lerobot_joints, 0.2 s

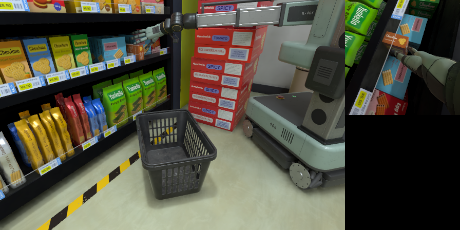R joints -66 86 168 166 -50 -26 -22, 512 797 581, 91 8 -41, -10 99 -3, 51, tips 69 88 87, 40 149 87, 6 157 97, -23 148 94. Torso joints 220. Camera -718 933 707, 87 -19 -46, -22 -98 0
{"j1.pos": -66.2, "j2.pos": 86.2, "j3.pos": 167.9, "j4.pos": 166.0, "j5.pos": -49.8, "j6.pos": -26.2, "j7.pos": -21.8, "grip.pos": 53, "thumb_x.pos": 68.8, "thumb_y.pos": 87.6, "thumb_z.pos": 86.8, "index_x.pos": 40.4, "index_y.pos": 149.1, "index_z.pos": 86.7, "middle_x.pos": 5.8, "middle_y.pos": 157.4, "middle_z.pos": 97.3, "ring_x.pos": -23.0, "ring_y.pos": 147.8, "ring_z.pos": 93.6, "t1.pos": 219.8}

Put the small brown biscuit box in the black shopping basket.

{"j1.pos": -66.2, "j2.pos": 88.0, "j3.pos": 161.9, "j4.pos": 160.0, "j5.pos": -40.8, "j6.pos": -25.6, "j7.pos": -32.6, "grip.pos": 53, "thumb_x.pos": 68.9, "thumb_y.pos": 87.7, "thumb_z.pos": 86.7, "index_x.pos": 42.2, "index_y.pos": 147.9, "index_z.pos": 86.6, "middle_x.pos": 5.9, "middle_y.pos": 157.4, "middle_z.pos": 97.1, "ring_x.pos": -22.9, "ring_y.pos": 147.8, "ring_z.pos": 93.6, "t1.pos": 219.8}
